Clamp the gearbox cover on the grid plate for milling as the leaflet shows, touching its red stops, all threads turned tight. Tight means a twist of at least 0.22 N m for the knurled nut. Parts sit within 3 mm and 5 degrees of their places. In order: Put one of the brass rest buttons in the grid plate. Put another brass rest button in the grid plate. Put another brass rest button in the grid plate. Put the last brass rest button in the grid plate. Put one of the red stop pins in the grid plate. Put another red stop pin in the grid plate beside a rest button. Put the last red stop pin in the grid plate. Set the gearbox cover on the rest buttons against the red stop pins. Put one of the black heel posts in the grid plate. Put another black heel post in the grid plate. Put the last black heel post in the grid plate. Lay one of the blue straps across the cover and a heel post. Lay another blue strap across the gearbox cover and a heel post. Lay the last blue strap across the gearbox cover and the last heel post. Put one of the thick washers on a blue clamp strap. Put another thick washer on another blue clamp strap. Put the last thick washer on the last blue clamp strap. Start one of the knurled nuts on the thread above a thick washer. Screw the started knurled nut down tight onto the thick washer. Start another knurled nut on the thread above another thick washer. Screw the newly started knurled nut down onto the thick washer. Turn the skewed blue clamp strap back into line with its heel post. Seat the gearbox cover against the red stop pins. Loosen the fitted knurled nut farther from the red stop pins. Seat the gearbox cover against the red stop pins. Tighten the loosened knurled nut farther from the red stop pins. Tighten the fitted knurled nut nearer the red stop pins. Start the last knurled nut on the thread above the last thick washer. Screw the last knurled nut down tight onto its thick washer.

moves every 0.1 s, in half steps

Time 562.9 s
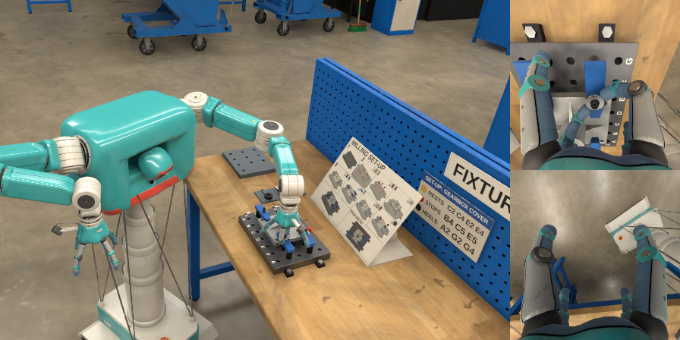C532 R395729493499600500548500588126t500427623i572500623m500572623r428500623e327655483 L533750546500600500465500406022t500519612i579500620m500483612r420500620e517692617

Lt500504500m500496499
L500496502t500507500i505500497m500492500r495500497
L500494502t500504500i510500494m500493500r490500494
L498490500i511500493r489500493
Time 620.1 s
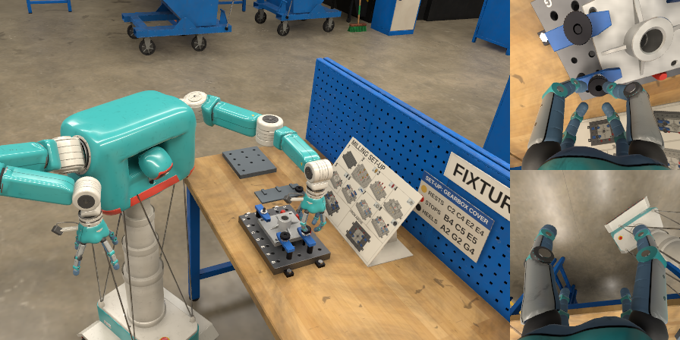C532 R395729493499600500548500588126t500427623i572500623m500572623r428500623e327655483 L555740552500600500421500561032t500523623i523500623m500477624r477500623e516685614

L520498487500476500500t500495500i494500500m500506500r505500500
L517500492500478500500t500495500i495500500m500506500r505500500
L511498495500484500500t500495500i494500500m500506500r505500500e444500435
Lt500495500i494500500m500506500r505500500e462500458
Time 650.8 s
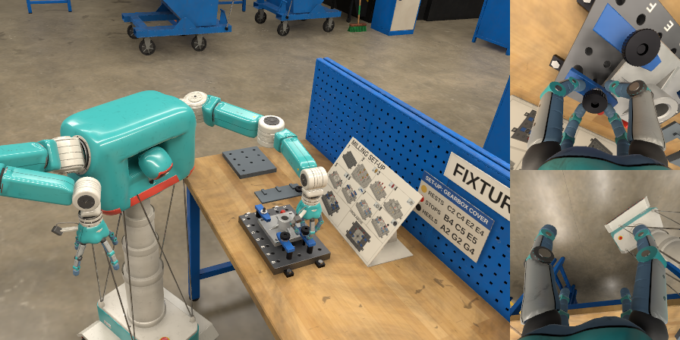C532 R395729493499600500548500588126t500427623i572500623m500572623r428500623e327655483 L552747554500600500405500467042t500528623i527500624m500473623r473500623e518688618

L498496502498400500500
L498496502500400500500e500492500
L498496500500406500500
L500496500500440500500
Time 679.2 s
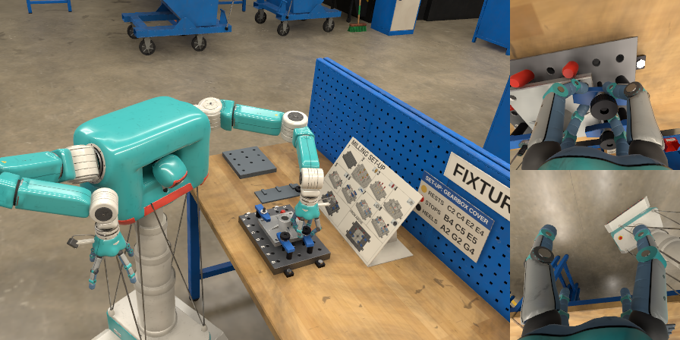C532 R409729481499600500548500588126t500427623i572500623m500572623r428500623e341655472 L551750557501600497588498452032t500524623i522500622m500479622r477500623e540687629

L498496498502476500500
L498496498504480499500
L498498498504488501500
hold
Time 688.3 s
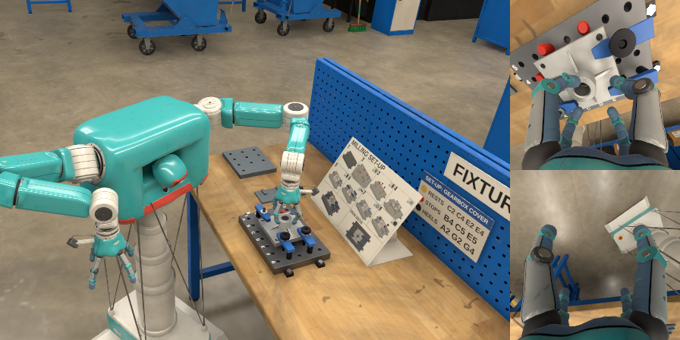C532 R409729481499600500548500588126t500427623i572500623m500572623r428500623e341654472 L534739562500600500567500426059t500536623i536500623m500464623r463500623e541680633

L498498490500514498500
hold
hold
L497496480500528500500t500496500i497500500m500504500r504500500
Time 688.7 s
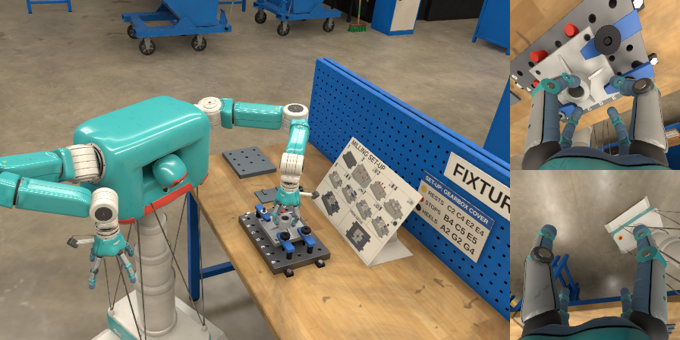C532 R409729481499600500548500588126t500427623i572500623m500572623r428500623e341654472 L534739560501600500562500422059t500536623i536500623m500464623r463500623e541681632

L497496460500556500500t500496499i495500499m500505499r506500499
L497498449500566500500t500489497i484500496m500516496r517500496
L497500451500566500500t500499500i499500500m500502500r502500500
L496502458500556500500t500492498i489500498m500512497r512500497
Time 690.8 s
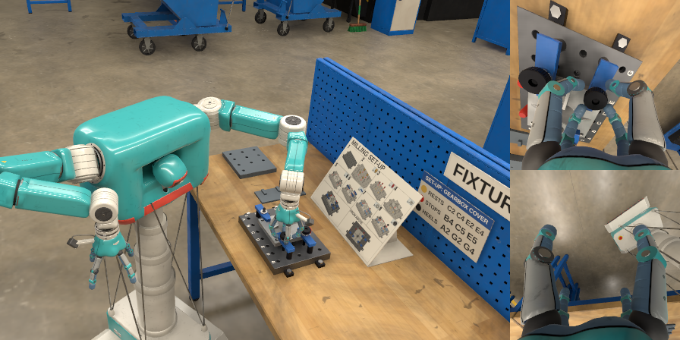C532 R409729481499600500548500588126t500427623i572500623m500572623r428500623e341654472 L534746546501600500502500400044t500529623i528500623m500471623r472500623e537686618

Lt500495500i496500500m500505500r504500500
hold
Lt500495500i496500500
Lt500495500i495500500m500505500r504500500
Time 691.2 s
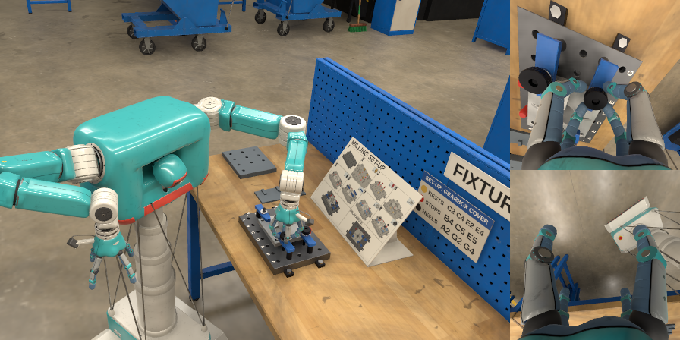C532 R409729481499600500548500588126t500427623i572500623m500572623r428500623e341654472 L534746546501600500502500400036t500524623i525500623m500475623r475500623e537686618

Lt500495500m500505500r504500500
Lt500495500i496500500m500505500r504500500
Lt500500499i495500500m500505500r499500500
Lt500501499m500500499r499500500
Lt500494498i495500498m500507497r506500498
Lt500484494i484500492m500518491r519500492
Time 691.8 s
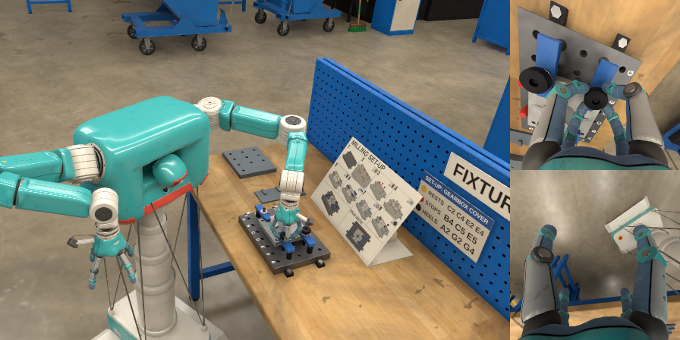C532 R409729481499600500548500588126t500427623i572500623m500572623r428500623e341654472 L534746546501600500502500400031t500523623i521500624m500478624r476500623e537686618

Lt500480491i477500487m500525487r526500487
Lr524500488
hold
Lt500480490i476500486m500527485r526500486
Lt500478488i473500483m500530482r528500483
Lt500476486i470500480m500532479r531500481
hold
L498496502500476500500
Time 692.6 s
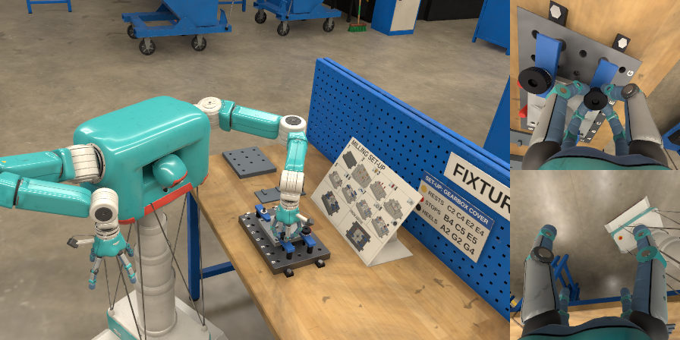C532 R409729481499600500548500588126t500427623i572500623m500572623r428500623e341654472 L534746546501600500502500400027t500520623i519500622m500480623r479500622e537686618

L498496502500434500500
L498496502500404500500
L498496500500392500500
L498496500500390500500e500494498
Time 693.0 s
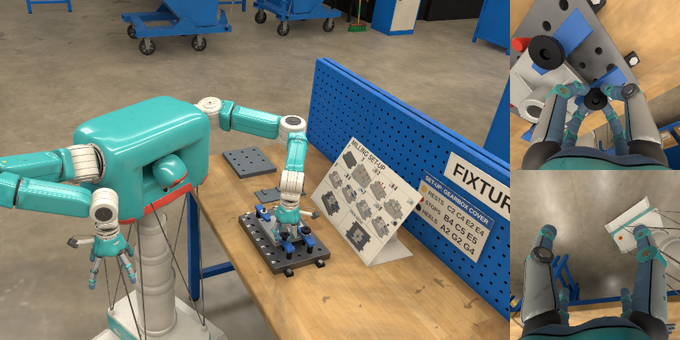C532 R409729481499600500548500588126t500427623i572500623m500572623r428500623e341654472 L534746546500600500559500419026t500520623i519500622m500480623r479500622e537686618

L498496500498390500500
L498496500500390500500
L500496500500392500500
L500496500500392500500
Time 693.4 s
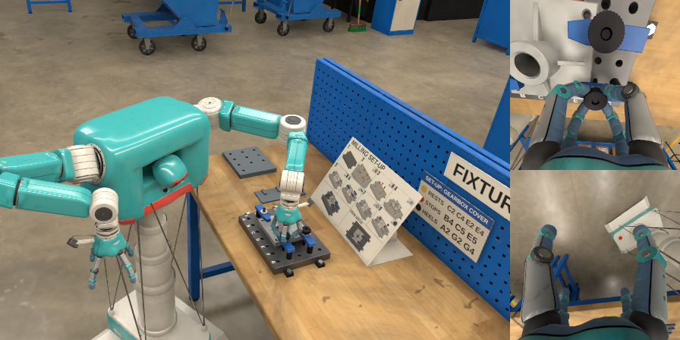C532 R409729481499600500548500588126t500427623i572500623m500572623r428500623e341655472 L533746546500600500599500486026t500520623i519500622m500480623r479500622e537685618

L500496500500392500500
L500496500500392500500
L500496500500392498500
L500496500500416498500
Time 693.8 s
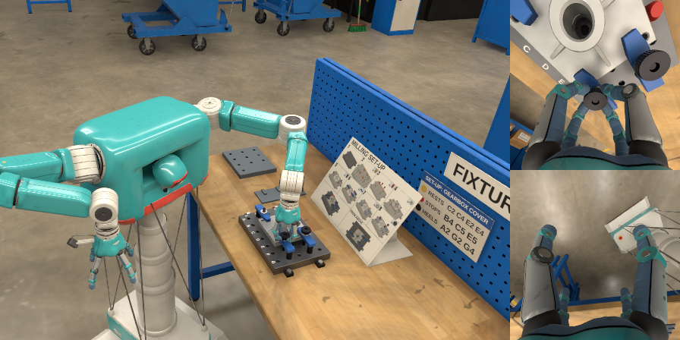C532 R409729481499600500548500588126t500427623i572500623m500572623r428500623e341655472 L533746546501600500579499562026t500520623i519500622m500480623r479500622e537685618

L502498502500458500500
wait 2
Lt500482491i477500487m500525486r524500487
L502496502t500494498i491500497m500509497r509500497
Lt500501500i501500500m500499500r499500500
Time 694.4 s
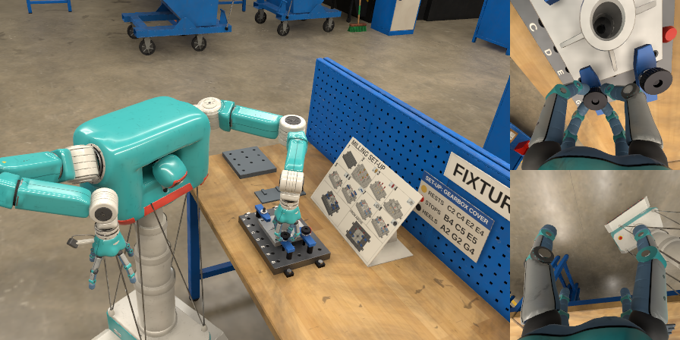C532 R409729481499600500548500588126t500427623i572500623m500572623r428500623e341655472 L533746546500600500566499575028t500521623i520500623m500479623r479500623e537686617

Lt500502500i502500500m500498500r498500500
Lt500503500i503500500m500497500r497500500
Lt500504499i503500499m500497499r496500499
Lt500512500i512500500m500488500r488500500
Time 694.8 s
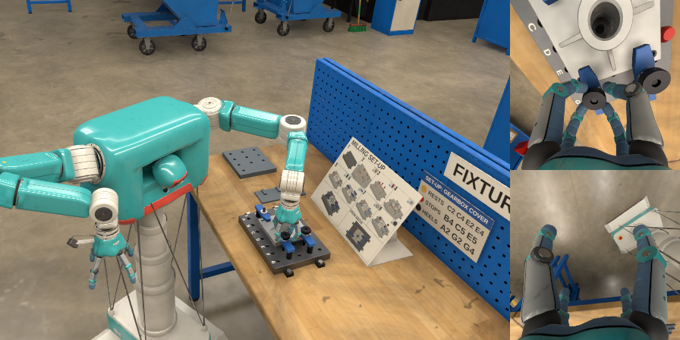C532 R409729481499600500548500588126t500427623i572500623m500572623r428500623e341655472 L534746546500600500566499575035t500524623i524500623m500476623r475500623e537685618

L498498500t500516500i518500500m500483500r484500501
Li515500500m500486500
Li509500500r492500500
hold
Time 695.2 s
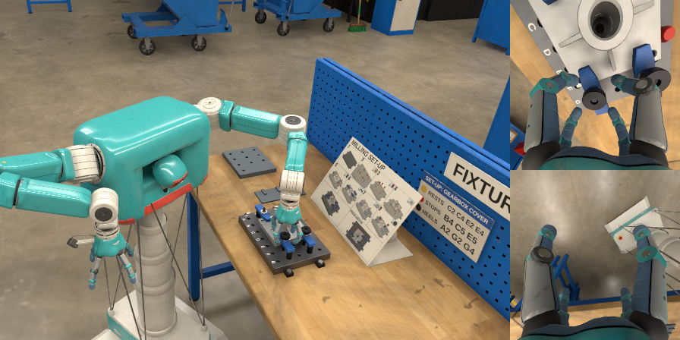C532 R409729481499600500548500588126t500427623i572500623m500572623r428500623e341655472 L534746546500600501566499575065t500539623i539500623m500461623r461500623e537685617

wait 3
L498496502
hold
hold
L500494500
L500492500500498500500
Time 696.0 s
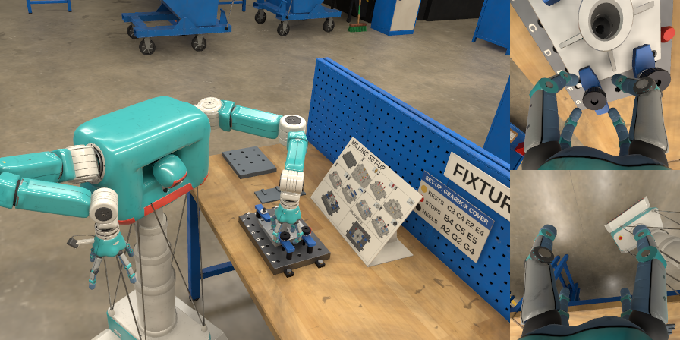C532 R409729481499600500548500588126t500427623i572500623m500572623r428500623e341655472 L534746546500600501566499575066t500539623i539500623m500460623r461500623e537685618

L498482500500488500500
L498472500500476500500
L498472502498452500500
L497482505500436500500e500476502
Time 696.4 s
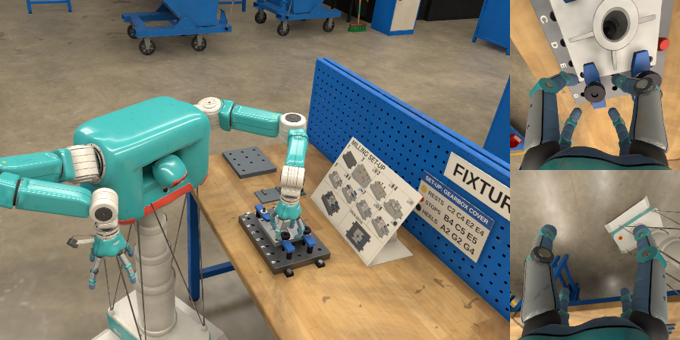C532 R409729481499600500548500588126t500427623i572500623m500572623r428500623e341655472 L533741546500600500550500586066t500539623i539500623m500460623r461500623e537683618

L492492502500452500500e492432492
L494496501500472500500e479388478
L497496503500482500500e462372470
L505492505500482498500e453386466
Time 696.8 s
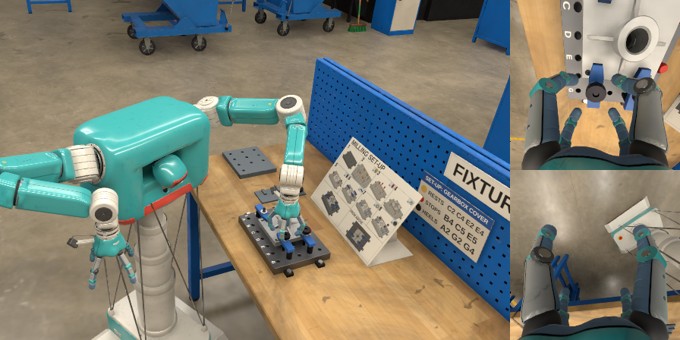C532 R409729481499600500548500588126t500427623i572500623m500572623r428500623e341655472 L532741546500600500525500597066t500540623i539500623m500460623r461500623e533663614

L508492506500482498500e461426474
L506494507500482500500e474458483
L499498506500484502500e476468483
L501496504500484500500e470464478
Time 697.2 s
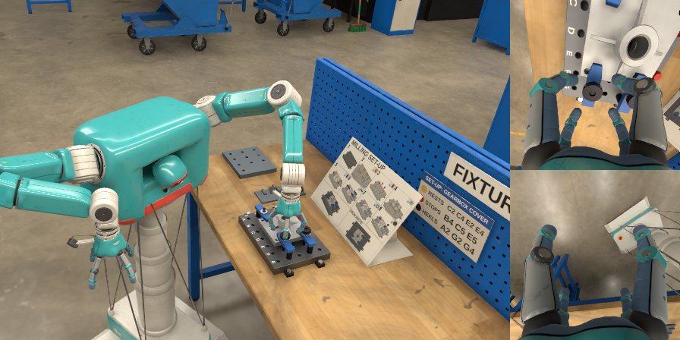C532 R409729481499600500548500588126t500427623i572500623m500572623r428500623e341655472 L533740547500600500512500599066t500540623i539500623m500460623r461500623e526650609

L498496502500484498500e470468478
L499496504500478500500e463466472
L498496509500458502500e433450452
L502492508500446500500e429454449
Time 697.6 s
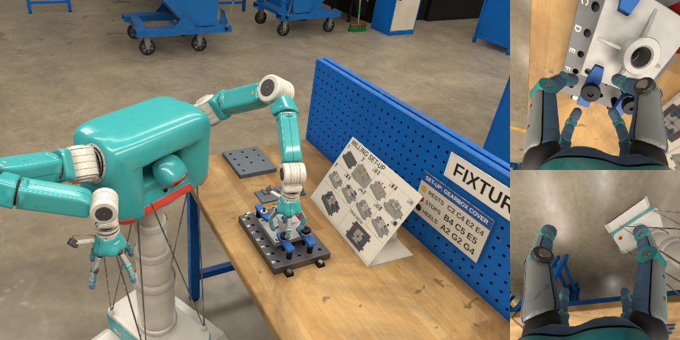C532 R410729481499600500548500588126t500427623i572500623m500572623r428500623e341655472 L533740548499600500491500600066t500540623i539500623m500460623r461500623e516642602

L505490503500462500500e461478472
Le490498494
hold
L498498500500500500500
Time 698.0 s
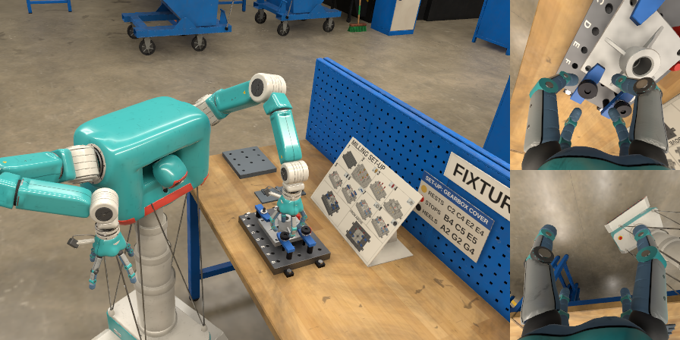C532 R409729481499600500548500588126t500427623i572500623m500572623r428500623e341655472 L534739549499600500475500597066t500540623i539500623m500460623r461500623e511639599

hold
hold
hold
hold
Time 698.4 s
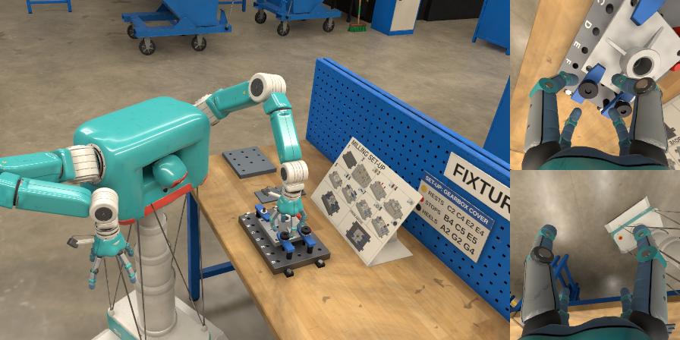C532 R409729481499600500548500588126t500427623i572500623m500572623r428500623e341655472 L534739549499600500475500597066t500540623i539500623m500460623r461500623e511639599

L499496504500508500500
L497496507500516500500
L499496513500530500500
L500496516500546500500
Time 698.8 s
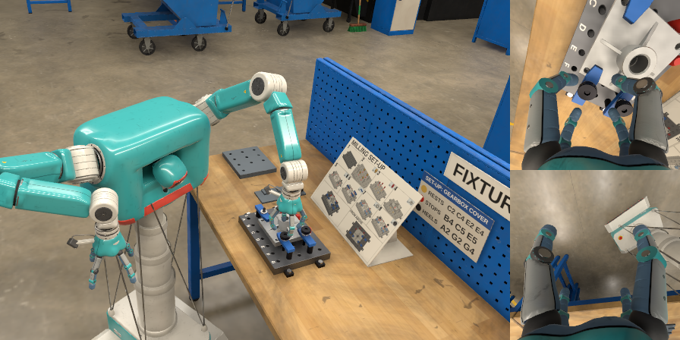C532 R409729481499600500548500588126t500427623i572500623m500572623r428500623e341655472 L534739550499600500487500599066t500540623i539500623m500460623r461500623e512639600

L501494520500562500500
L499494523500572500500
L498494527500584500500e547512555
L498496529500592500500e566532571
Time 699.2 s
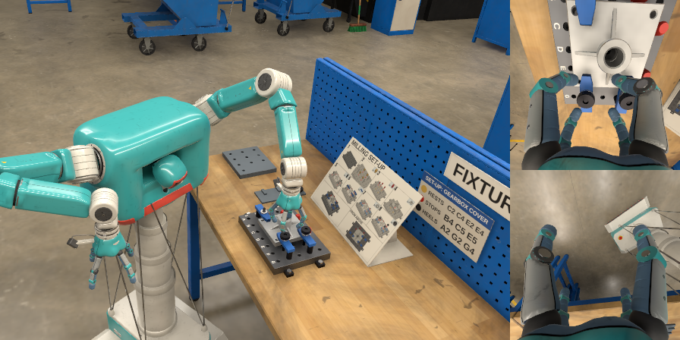C532 R409729481499600500548500588126t500427623i572500623m500572623r428500623e341655472 L534738555499600500540500592066t500540623i539500623m500460623r461500623e519639608

L503496532498596500500e554530566
L501498533500598500500e534520552
L499498531500598498500e524514542
L499500531500594500500e519512539
